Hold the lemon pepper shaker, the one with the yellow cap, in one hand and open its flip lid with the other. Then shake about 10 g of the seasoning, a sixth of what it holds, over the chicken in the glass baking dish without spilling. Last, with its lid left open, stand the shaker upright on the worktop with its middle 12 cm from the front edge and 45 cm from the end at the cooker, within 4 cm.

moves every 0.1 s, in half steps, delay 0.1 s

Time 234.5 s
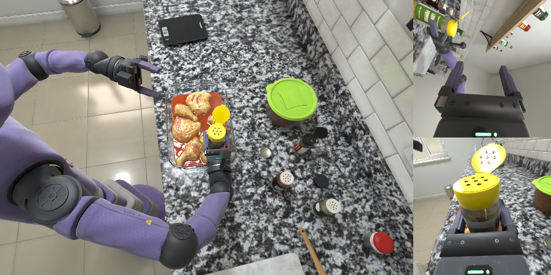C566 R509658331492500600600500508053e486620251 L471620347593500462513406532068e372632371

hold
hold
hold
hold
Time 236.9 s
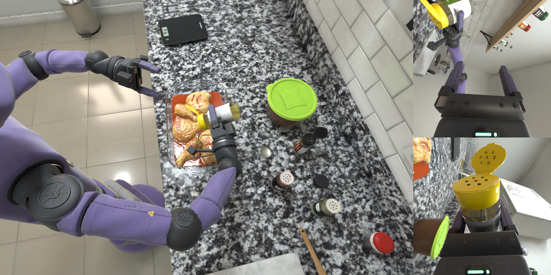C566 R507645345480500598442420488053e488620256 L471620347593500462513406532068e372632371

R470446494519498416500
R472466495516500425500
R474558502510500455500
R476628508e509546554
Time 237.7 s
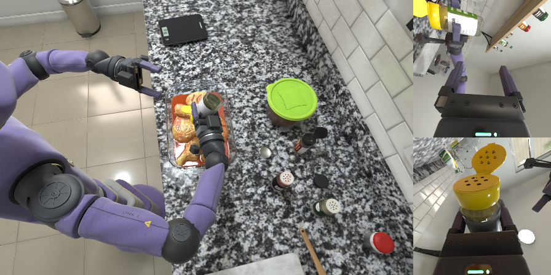C566 R498644347479500598409462481053e487620254 L470620347593500462513406531068e372632371

R500518517
R507400517
R508480513
R508596513
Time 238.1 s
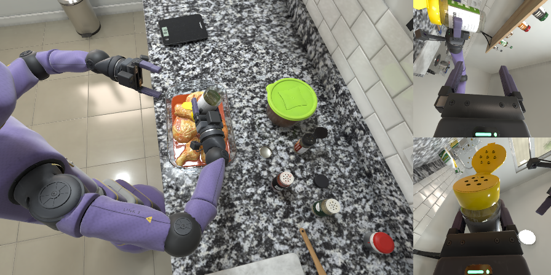C566 R500644350479500598410462481053e488620257 L471620347593500462513406532068e372632371

R513520517
R513402517
R508482513e504488525
R504598514e498546565
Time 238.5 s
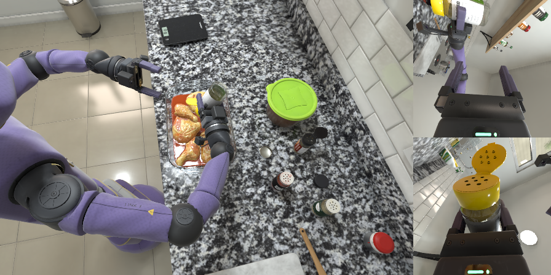C566 R503644354479501598410462481053e489621262 L471620347593500462513406532068e372632371

R500518517
R495404515
R487482508
R480598508
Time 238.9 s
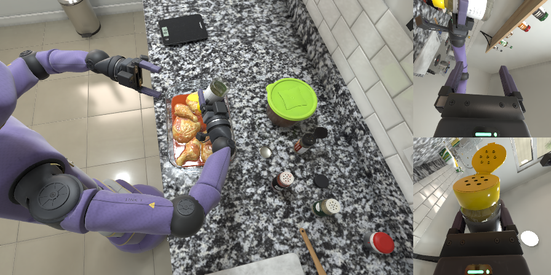C566 R503644357479501598409462481053e489621265 L471620347593500462513406532068e372632371

R479520512
R479390512498500506500
R490412505492500535500
R506500502486500569500
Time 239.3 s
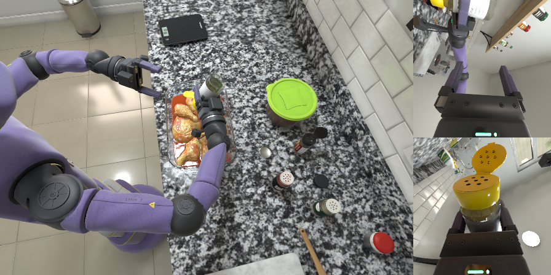C566 R501638360480500598415451483053e489618264 L471620347593500462513406532068e372632371

R520548505482500587500
R523556506480500593500
R520554503481500597500
R514548496480502599500
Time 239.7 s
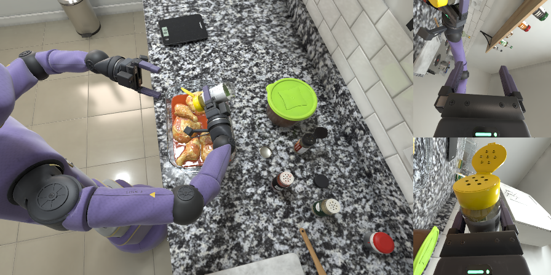C566 R506650361479499598469405493053e489623272 L471620348593500462513406532068e372632371

R508534488481504597500
R503522480483504598500
R498514474487506599500
R496506469487506599500
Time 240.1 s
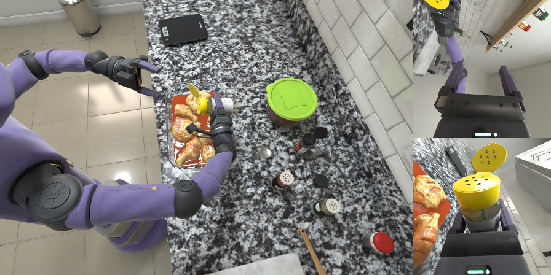C566 R508656357483497599544410505053e489625272 L471620348593500462513406532068e372632371

R495502466487506599500
R495502466487506599500e502484482
R494504468487506591500e502484484
R495502473489506579500e500492481
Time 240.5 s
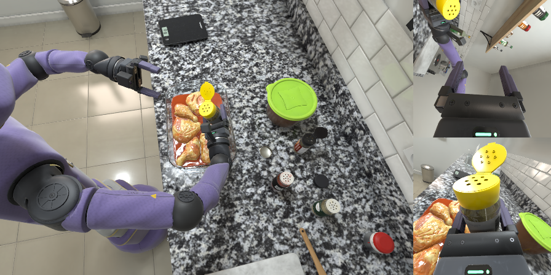C566 R508657350490498600593465508053e489622266 L471620347593500462513406532068e372632371

R495500479491504562500e498502480
R495500485493502544500
R496500492497502522500
hold
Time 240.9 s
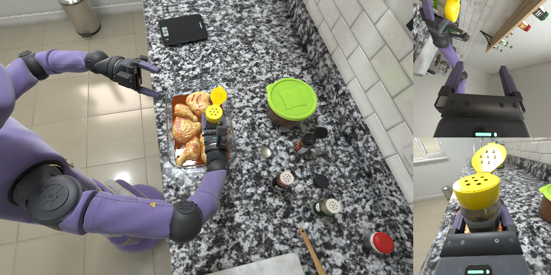C566 R508658347493500600600500507053e489621262 L471620347593500462513406532068e372632371

hold
R495498473500510500500
R494500445500524500500
R494502421501534498500
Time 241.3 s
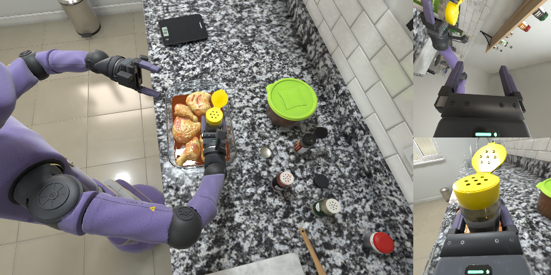C566 R508658341503500600600500497053e487621254 L471620348593500462513406532068e372632371

R494504407501540498500
R496506397500546500500
R495506392500548500500
R496508391501548498500
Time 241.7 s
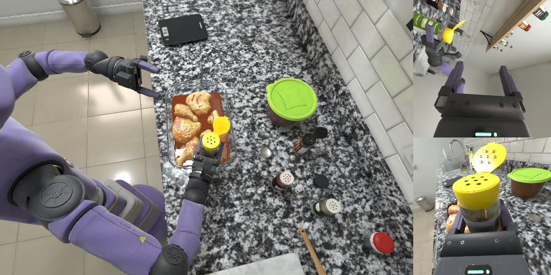C566 R507659318536500593593500464053e480618237 L471620347593500462513406532068e372632371

R497508389501550498500
R495506386500550500500
R495508386500550500500
R495512388501550498500e500490500 Le504500499
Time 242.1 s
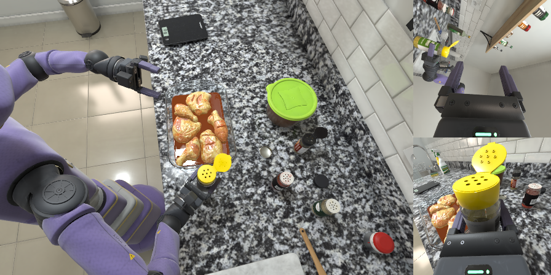C566 R506661293568501573573500432053e474614229 L471620347593500462513406532068e372633371

R495520394501546498500e513502517
R497538412501536498500e524526528
R496554433501526498500
R494564458500514500500
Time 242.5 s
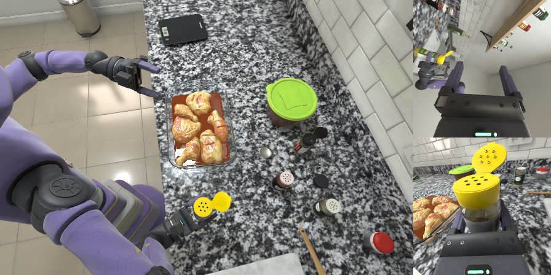C566 R506670274585499553553500415053e478618234 L471620347593500462513406532068e372632371

R495566477500506500500e513564536
R496556488
R494544492
R495526496
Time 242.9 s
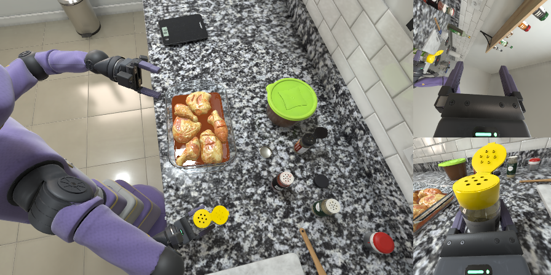C566 R505682270586499551551500414053e480630241 L471620347593500462513406532068e372632371

R496512499
hold
hold
hold
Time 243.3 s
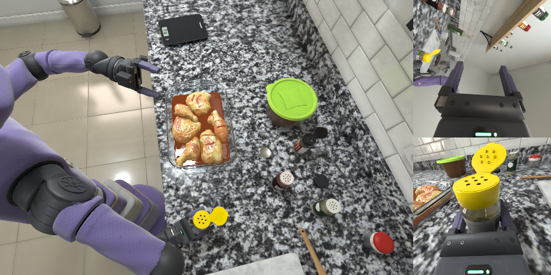C566 R505684270586500550550500414053e480631241 L471620347593500462513406532068e372632371

R498500499500500500515
hold
hold
hold
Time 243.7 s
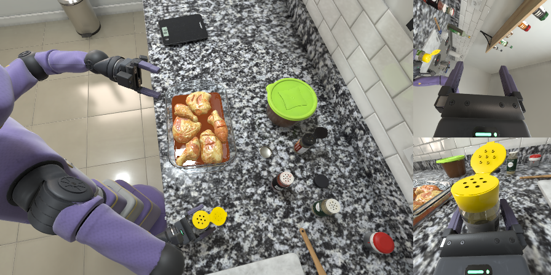C566 R505684270586500550550500414068e480631241 L471620347593500462513406532068e372632371

hold
hold
Re496498492
hold
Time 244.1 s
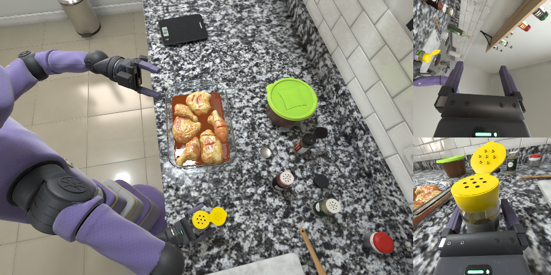C566 R505684270586500550550500414068e480631241 L471620347593500462513406532068e372632371

Re492500487
hold
Re491498484
hold
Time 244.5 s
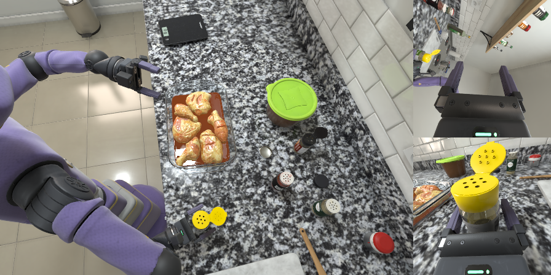C566 R505684270586500550550500414068e478631238 L471620347593500462513406532068e372632371

Re490500486
hold
Re490500486
Re487500483
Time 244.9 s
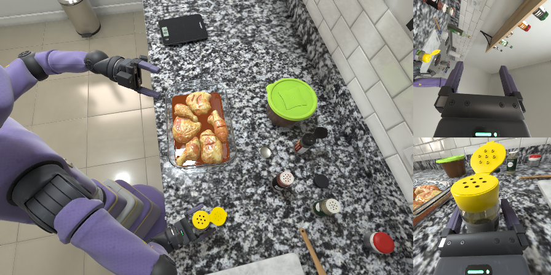C566 R505684270586500550550500414068e476631235 L471620347593500462513406532068e372632371

Re487500483
R496496499e488500485
R489496494e488498485
R477496488500502500500
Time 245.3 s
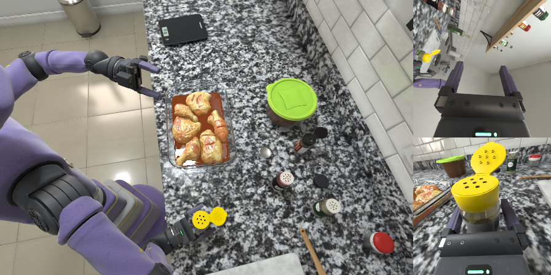C566 R505684270586500550550500414068e473631231 L471620347593500462513406532068e372632371

R460494480
R450490472
R444482468
R442470467
